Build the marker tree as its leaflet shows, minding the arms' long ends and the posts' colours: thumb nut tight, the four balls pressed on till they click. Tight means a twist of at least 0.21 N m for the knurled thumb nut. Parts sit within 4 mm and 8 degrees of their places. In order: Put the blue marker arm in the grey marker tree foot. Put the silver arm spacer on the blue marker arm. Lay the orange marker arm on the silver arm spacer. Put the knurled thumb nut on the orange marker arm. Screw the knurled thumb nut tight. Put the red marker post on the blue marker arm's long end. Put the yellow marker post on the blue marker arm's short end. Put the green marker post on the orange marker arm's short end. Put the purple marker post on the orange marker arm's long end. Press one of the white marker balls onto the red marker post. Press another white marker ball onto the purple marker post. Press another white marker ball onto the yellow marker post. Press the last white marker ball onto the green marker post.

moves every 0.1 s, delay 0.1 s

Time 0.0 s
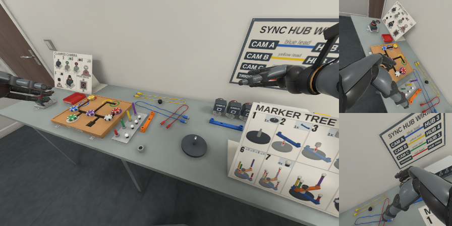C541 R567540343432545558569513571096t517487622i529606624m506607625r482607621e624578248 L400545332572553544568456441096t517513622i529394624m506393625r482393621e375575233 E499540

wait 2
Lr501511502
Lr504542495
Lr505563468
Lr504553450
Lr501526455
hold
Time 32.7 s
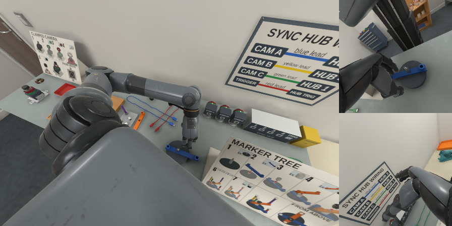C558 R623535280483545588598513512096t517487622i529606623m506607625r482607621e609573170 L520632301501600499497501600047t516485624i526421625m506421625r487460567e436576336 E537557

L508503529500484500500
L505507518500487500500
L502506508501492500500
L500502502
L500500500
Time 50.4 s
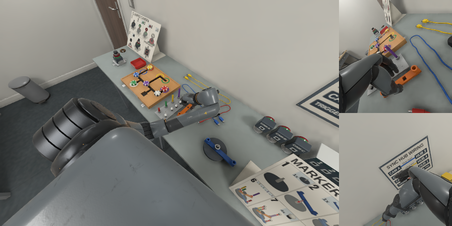C558 R623535279483545588598513512096t517487622i529606623m506607625r482607621e608573170 L530648359499600500569501428034t517479624i526428624m506428625r487460566e471617298 E537557

hold
hold
L500501500
L499503500
L499505500
L499506500
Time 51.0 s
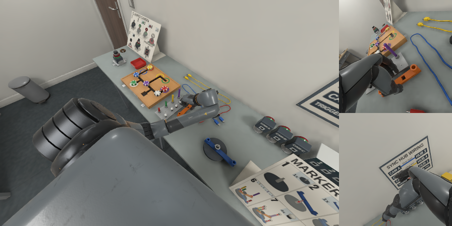C558 R623535279483545588598513512096t517487622i529606623m506607625r482607621e608573170 L530650359499600500570501429034t517479624i526428624m506428625r487460566e471617298 E537557

L500506500
L500506500
L500505500
L500505500
L500505500
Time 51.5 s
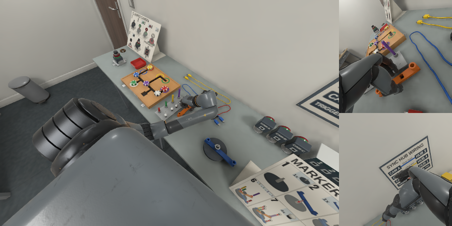C558 R623535279483545588598513512096t517487622i529606623m506607625r482607621e608573170 L530653359499600500570501429034t517479624i526428624m506428625r487460566e471618297 E537557

L500505499
L500504499
L500503500
L500502500
hold
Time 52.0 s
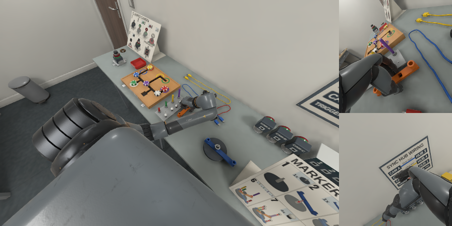C558 R623535279483545588598513512096t517487622i529606623m506607625r482607621e609573170 L530655359499600500570501429034t517479624i526428624m506428625r487460566e471618297 E537557

hold
Lt500494499i500503500m500506499
L499501501i500504500
Lt500494500m500506500
Lt500496500i500504500m500505500
Lt500497500i500504500m500505500
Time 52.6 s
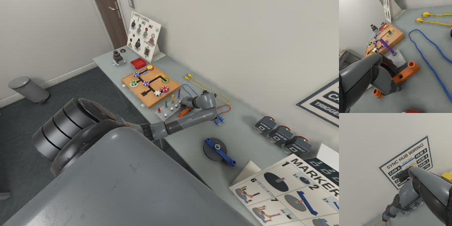C558 R623535279483545588598513512096t517487622i529606623m506607625r482607621e609573170 L530655359499600500570500429024t517474624i525432624m506434625r487460566e470618297 E537557

Lt500496500m500506500
Lt500501500i500504501m500500499
R500500501 Li500504500m500499499
L499502500i500502500
L500501500t500493499i500501499m500505499
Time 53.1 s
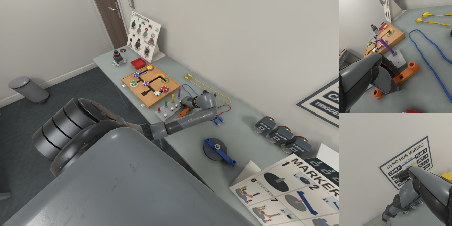C558 R623535280483545588598513512096t517487622i529606623m506607625r482607621e609573170 L530655359499600500570500429022t517474624i525436625m506436624r487460566e471618297 E537557

Lt501487498i500503499m500507499r500500497
Lt501484496i500505498m500508498
Li500506498r500500497
L499502501m500508497r500500497
L499501502r500500497
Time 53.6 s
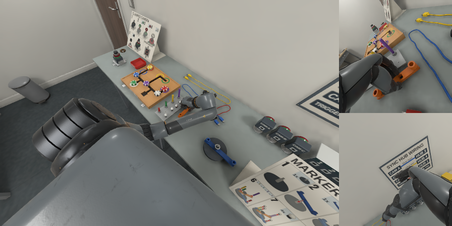C558 R623535280483545588598513512096t517487622i529606623m506607625r482607621e609573171 L530655359499600500570500429019t517472624i525436624m506437625r487460563e470618297 E537557

L498501502
Lr500500497
L499501501
L498501501
Lr500499498
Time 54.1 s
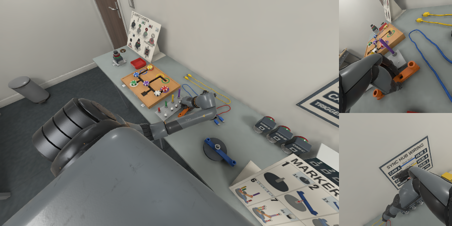C558 R623535280483545588598513512096t517487622i529606623m506607625r482607621e609573171 L530655359499600500570500429019t517472624i525436624m506437625r487460559e470618297 E537557

hold
hold
L500490500500501500500m500508497r500499499
L500480500500503500500
L501477500500510500500
L501481499500516500500
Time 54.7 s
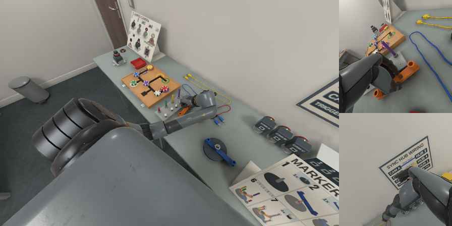C558 R623535280483545588598513512096t517487622i529606623m506607625r482607621e608573170 L529650359499600500567500426019t517472624i525436624m506437625r487458557e469618297 E537557

L502485496500518500500
L503489493500518500500
L506492489500519500500
L507494486500519500500e483500502
L508496484500518500500e484499502
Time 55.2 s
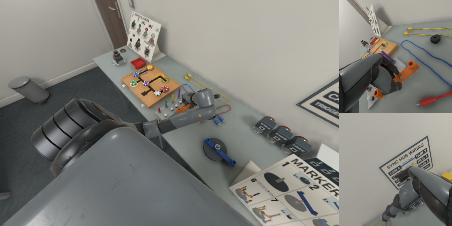C558 R623535280483545588598513512096t517487622i529606623m506607625r482607621e609573170 L531644357499600500542500409019t517472624i525436624m506437625r487458557e462618298 E537557

L508497484500518500500
L508497485500519500500
L508496485500519500500
L508496484500518500500
L508497484500518500500
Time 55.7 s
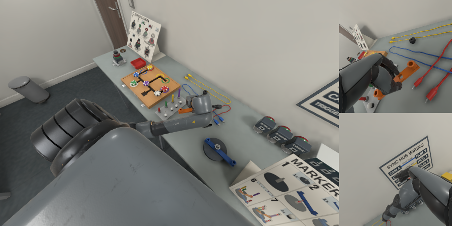C558 R623535280483545588598513512096t517487622i529606623m506607625r482607621e609573170 L536642348499600501508501400019t517472624i525436624m506437625r487458557e454618299 E537557

L508497485499518500500
L508496485499519500500
L509496484500519499500e488495506
L508496484500518499500
L508496485500518500500
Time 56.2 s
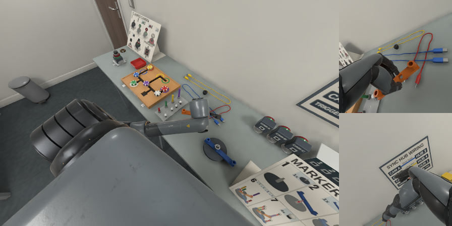C558 R623535280483545588598513512096t517487622i529606623m506607625r482607621e609573170 L540640340500600501473501404019t517472624i525436624m506437625r487458557e447616300 E537557

L508497485500519500500
L508496485500519500500
L508496485499518500500
L508496485499518500500
L508496485500518500500
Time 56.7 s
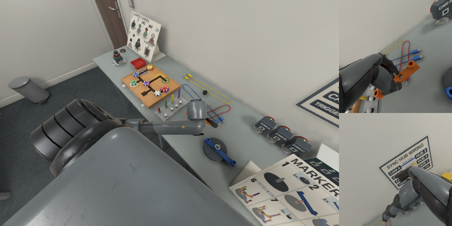C558 R623535280483545588598513512096t517487622i529606623m506607625r482607621e609573170 L545638332500600501441501419019t517472624i525436624m506437625r487458557e443614304 E537557

L508496485500518500500m500509497r500499499
L508496484499519499500
L508496485499519499500e496492512
L508496485500518500500
L508496485500518500500
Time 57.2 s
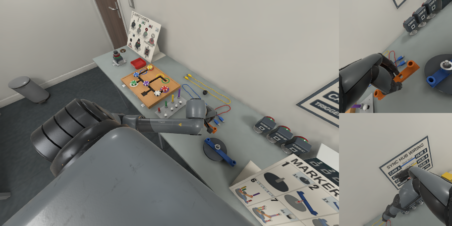C558 R623535280483545588598513512096t517487622i529606623m506607625r482607621e609573170 L549636323501600501417501444019t517472624i525436624m506438625r486457556e441610308 E537557

L508496485499518500500
L508496485499519500500
L508496485500518500500
L508496485500518500500
L508496485499518500500
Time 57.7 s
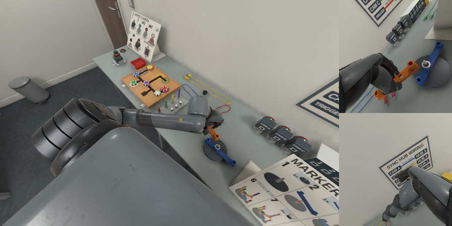C558 R623535280483545588598513512096t517487622i529606623m506607625r482607621e609573170 L554634315500600501403501476019t517472624i525436624m506438625r486457556e443607315 E537557

L508496485499519500500m500509496
L509496485500519499500
L509496485500518500500
L508496485499518500500
L508496485499518500500
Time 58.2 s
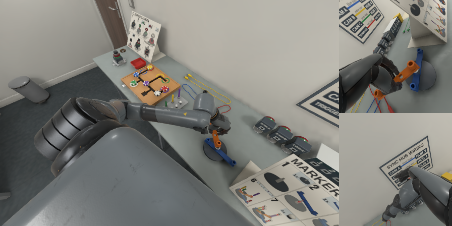C558 R623535280483545588598513512096t517487622i529606623m506607625r482607621e609573170 L559632306501600501401501511019t517472624i525436624m506438625r486457556e448603321 E537557

L508496486499518500500
L509495485500519500500
L508496485500518500500
L507498487499518500500
L507500488499519500500
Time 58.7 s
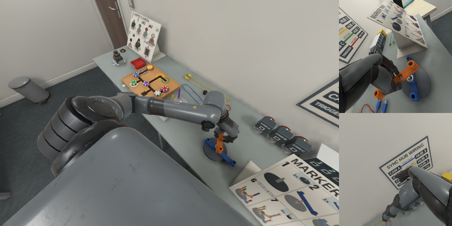C558 R623535280483545588598513512096t517487622i529606623m506607625r482607621e609573170 L563630297500600500412501547019t517472624i525436624m506438625r486457556e458598328 E537557

L505505492500518500500
L502510495500517500500
L501514498499515500500
L500515500499513500500
L499510500500507500500t500486497i500505499m500510495
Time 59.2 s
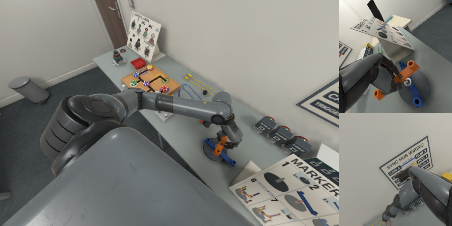C558 R623535280483545588598513512096t517487622i529606623m506607625r482607621e609573170 L565634294500600499430501571019t517472624i525436624m506438625r486457556e463596330 E537557

hold
L500500500
hold
hold
L500499501502500501500
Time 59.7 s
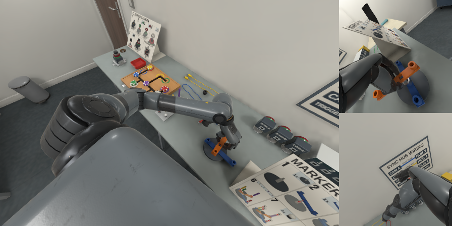C558 R623535280483545588598512512096t517487622i529606623m506607625r482607621e609573170 L565636294500600499434501575019t517473624i525437624m506439624r486457556e464596330 E537557

L500499501504501501500
L500501500503501501500
L500504500
L500506500
L500506500
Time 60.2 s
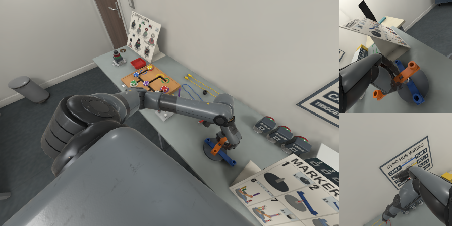C558 R623535280483545588598513512096t517487622i529606623m506607625r482607621e609573170 L565637295499600503435497576019t517473624i525437624m506439624r486457556e465595330 E537557

L500506500
L500505500
L500505499
L500505499
L499505500
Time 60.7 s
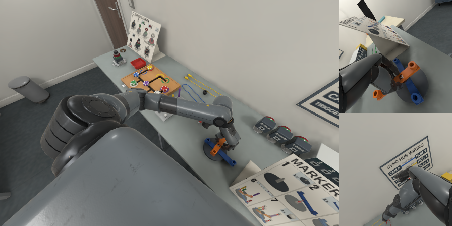C558 R623535280483545588598513512096t517487622i529606623m506607625r482607621e609573170 L566640294499600502435497576019t517473624i525437624m506439624r486457556e465596329 E537557

L499505501
hold
L500501500
hold
hold
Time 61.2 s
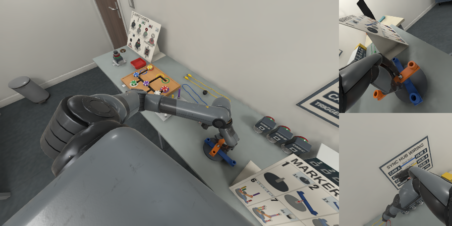C558 R623535280483545588598513512096t517487622i529606623m506607625r482607621e609573170 L565642295499600502435497576019t517473624i525437624m506439624r486457556e465597329 E537557

L500501500t500493498i500502499m500504498
Lt500501500i500501500m500501500
L500500500500499500500i500499500m500499500
Lt500501500i500498500m500499500
L500500501500499500500t500502500i500497500m500498500
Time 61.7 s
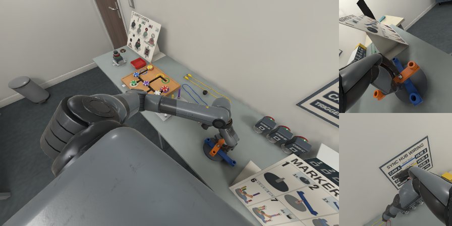C558 R623535280483545588598513512096t517487622i529606623m506607625r482607621e609573170 L565642294499600502435497576021t517475624i525436624m506438624r486457556e465597329 E537557

L500498500t500502500i500497500m500497500
L500488500500500500500t500507500i501492501m500489500r500501504
L500477501t500511499i501487500m500485500r500503506
L500472506500495500500t500511499i501487500m500486500r500502507
L500474514500487500500t500507499r500501506
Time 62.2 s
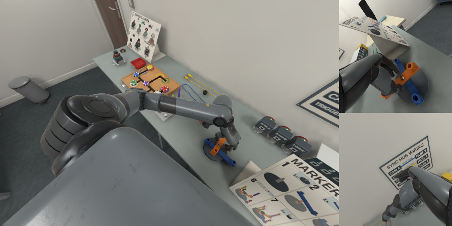C558 R623535280483545588598513512096t517487622i529606623m506607625r482607621e609573170 L566636295499600503433497575042t517483624i526425625m506425624r487459560e465595330 E537557

L500485528500483500500r500500505
L499498540499482500500
L500504546499482499500
L501504547500482499500
L501504547501481500500
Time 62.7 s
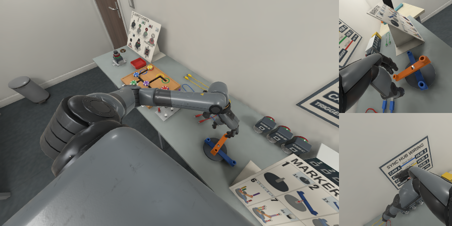C558 R623535280483545588598513512096t517487622i529606623m506607625r482607621e609573170 L566631311499600501415498553052t517488623i527419625m506419624r487460566e459593331 E537557

L500504546501482500500
L500504546500482499500
L500504546500482499500
L500504546500482500500
L501503547500482500500
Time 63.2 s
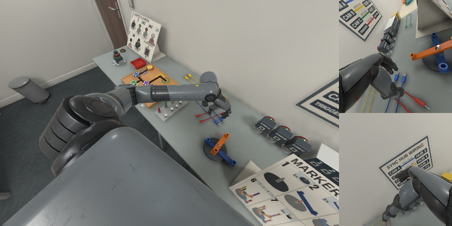C558 R623535280483545588598513512096t517487622i529606623m506607625r482607621e609573170 L566634336499600500402499521052t517488623i527419625m506419624r487460566e455593332 E537557

L501504545501482499500
L500504546501481499500
L500504546500482500500
L501503546501482500500
L501503546501482499500
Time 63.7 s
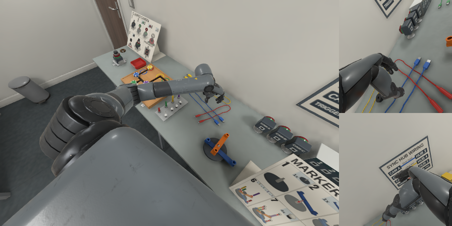C558 R623535280483545588598512512096t517487622i529606623m506607625r482607621e609573170 L566636361499600499401499486052t517488623i527419625m506419624r487460566e458592332 E537557

L500504546501482499500
L500503546501482499500
L501504545501482499500
L501510538501482500500
L501517528501483500500
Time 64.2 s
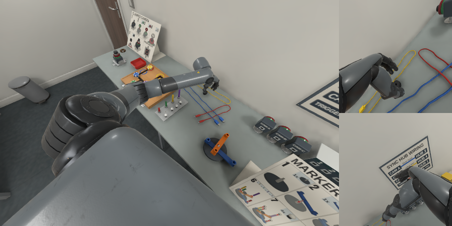C558 R623535280483545588598512512096t517487622i529606623m506607625r482607621e609573170 L567639389500600499413500451052t517488623i527419625m506419624r487460566e468591333 E537557

L501521515501487500500
L500521504501493500500
L500513500501497500500
hold
L500500499
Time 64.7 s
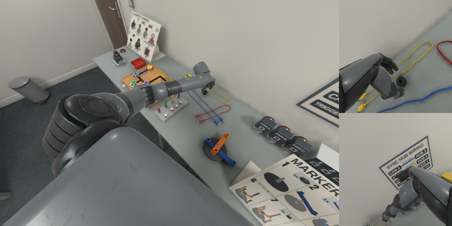C558 R623535280483545588598513512096t517487622i529606623m506607625r482607621e608572170 L567647394500600499422499437052t517488623i527419625m506419624r487460566e472593331 E537557

hold
L500502500t500496500i500503500m500503500
L500507500t500494500i500505500m500505500
L500513499
L500515499t500495500i500505500m500505500
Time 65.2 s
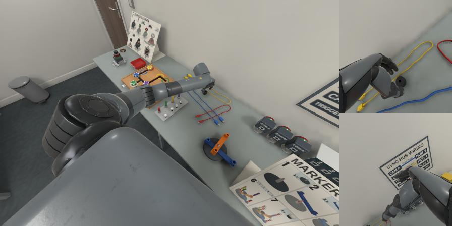C558 R623535280483545588598513512096t517487622i529606623m506607625r482607621e609573170 L567649394500600500422500437045t517484623i526422625m506423624r487460566e473593330 E537557

L500511500i500505500m500505500
L500506500t500497500i500505500m500505500
Lt500497500i500505500m500505500
Lt500497500i500505500m500505500
Lt500497500i500505500m500505500
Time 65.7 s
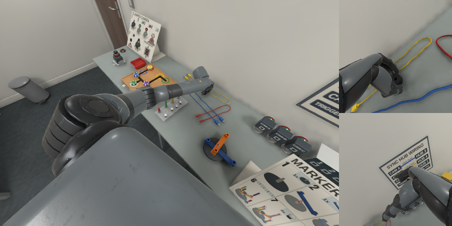C558 R623535280483545588598513512096t517487622i529606623m506607625r482607621e609573170 L567654394500600500422500437034t517480623i526429625m506429624r487460566e474594329 E537557

Lt500497500i500505500m500505500
Lt500496500i500505500m500505500
Lt500500501i500505500m500505500
Lt500497499i500501499m500501499
Lt501489498i500504499m500503498r500500498
